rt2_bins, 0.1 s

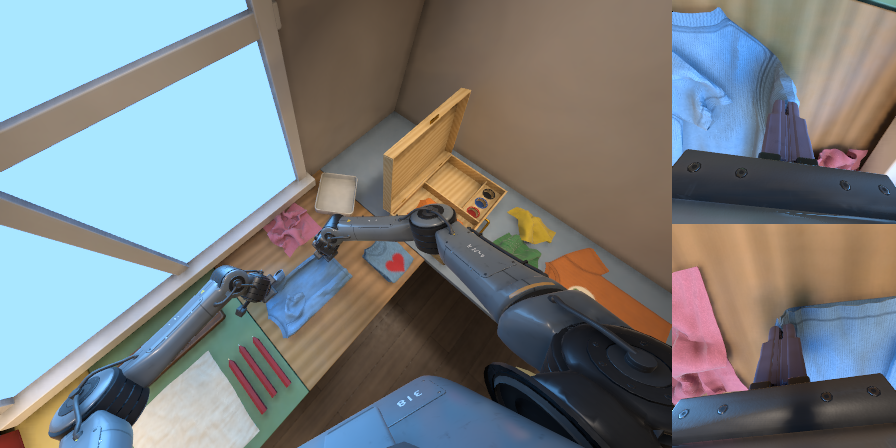R 478 -85 37, 18 6 -98, -92 -33 -19, 2. L 425 161 96, 18 7 -98, 92 33 19, 2. Base. Head -25 67. Camera 213 -24 952, 36 -16 -92, -42 -91 0

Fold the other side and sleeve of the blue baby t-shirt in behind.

0 126 128 128 129 125 128 255 121 125 130 129 124 129 250 128 128 128 128 128
